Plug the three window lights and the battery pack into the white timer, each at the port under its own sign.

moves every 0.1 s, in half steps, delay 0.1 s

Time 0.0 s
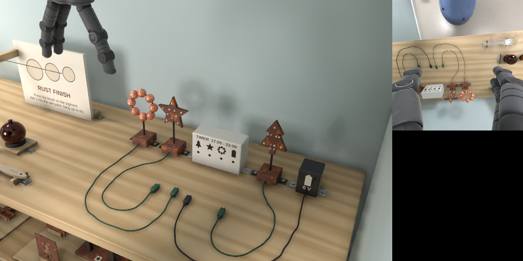C530 R436565449500600499419500559152t500408677i515590678m485590678e492455358

R496498500
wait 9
B501504495
B503513482
B507524465
B511534450
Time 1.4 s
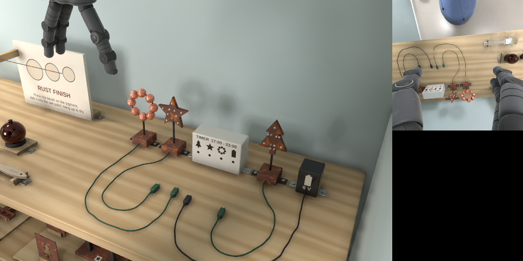C530 R437565448500600499420500560152t500408677i515590678m485590678e491455357

B514542439
B515546434
B514546434
B513542440
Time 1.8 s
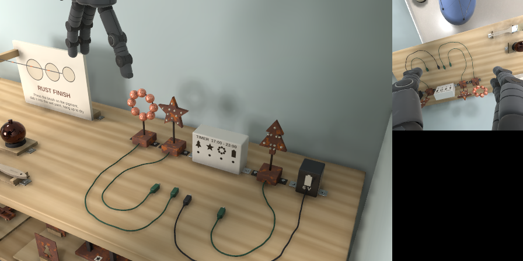C530 R449566446500600499432500573152t500408677i515590678m485590678e487455346

B511534451
B507524465
B503512483
hold
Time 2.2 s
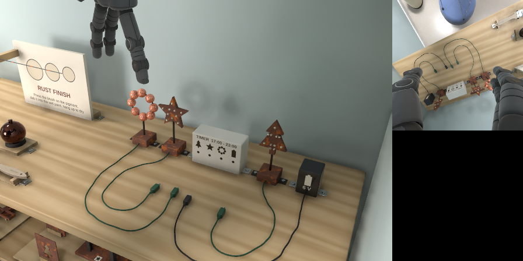C530 R459566442500600499443500582152t500408677i515590678m485590678e483455336

hold
hold
hold
hold
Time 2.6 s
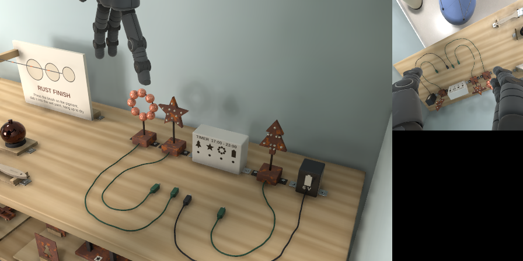C530 R460565440500600500444500583152t500408677i515590678m485590678e482455336

hold
hold
hold
R512518501500494500500t500506500i500494500m500494500
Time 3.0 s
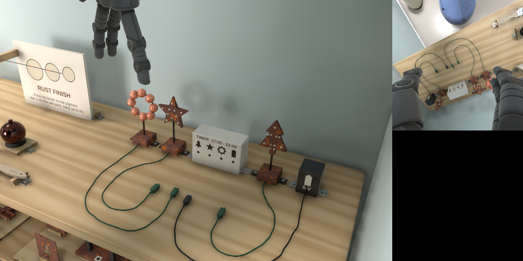C530 R460566441500600499444500583152t500408677i515590678m485590678e482455337

R530540505500488500500t500512500i500488500m500488500
R548562506500482500500t500511500i500489500m500489500
R558572505500478500500t500509499i500490499m500490499e525540508
R562578504500476498500t500507499i500489499m500489499e525540508
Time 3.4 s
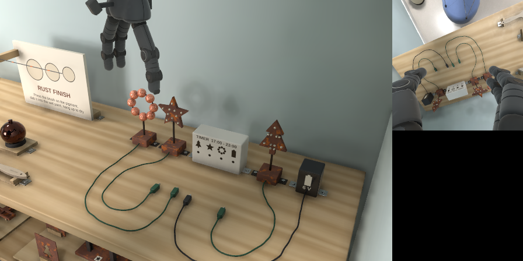C530 R466573442499600499437500578138t500419677i515579679m485579679e485460338

R560576506502476498500t500506500i500489500m500489500e525542510
R558576505502476498500t500506500i500488500m500488500e525544512
R560578506502476498500t500507500i500488500m500488500e523546512
R562578506502476498500t500508500i500488500m500488500
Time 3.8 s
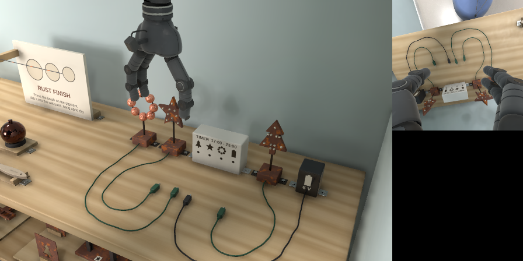C530 R478588443499600499426500567119t500426677i515567678m485567678e490468340

R562578506500476498500t500508500i500488500m500488500
R562576504500476498500t500509500i500488499m500488499
R558574505502476498500t500509500i500495500m500495500
R546560504502480496500t500510500i500495499m500495499e513536515
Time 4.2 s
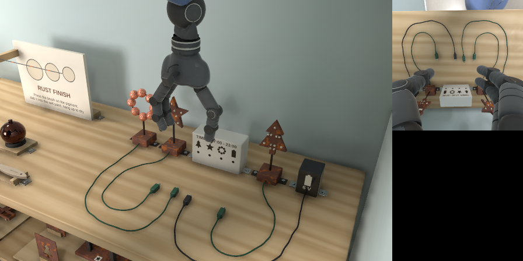C530 R493608444499600499414500551091t500437677i515550678m485550678e494478344

R532540503502486496500t500510500e507524515
R514520501500492498500t500510498
Rt500504500i500494499m500494499
R498496502t500502500i500499500m500499500
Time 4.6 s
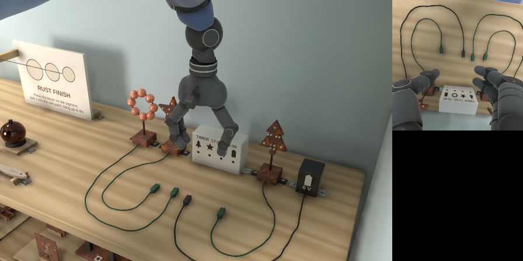C530 R501618445500600500409500541074t500450676i515546677m485546677e496483346

Rt500501499i500501500m500501500
Rt500502499
hold
R496496502
R494494501
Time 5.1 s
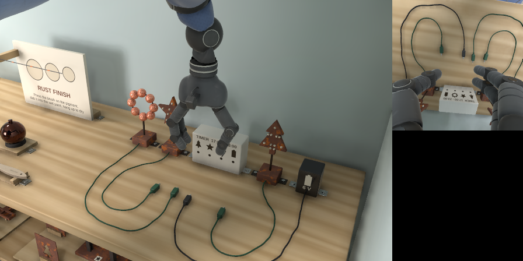C530 R501618445500600500409500541070t500453675i515545677m485545677e496483346

hold
hold
hold
R472526503504496504500
R447556507505492511500
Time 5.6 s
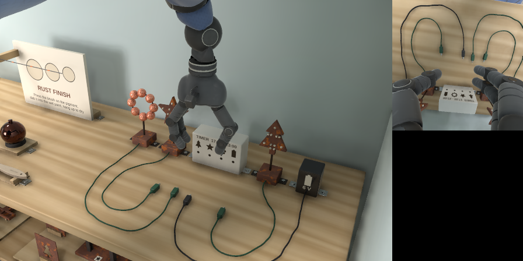C530 R501617445500600500409500541070t500453675i515545677m485545677e496483346

R435572506507492513500
R435568508507492513500e522556500
R435566506507492513500e520556502
R437564506507490513500e518558504
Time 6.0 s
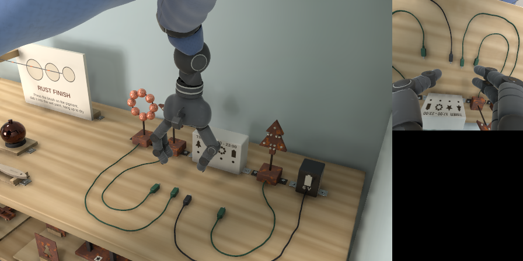C530 R489631447492600504407491535070t500453675i515545677m485545677e500493347

R447556505507492513500e516554501
R462540502505496509500
R478520502504498504500
hold
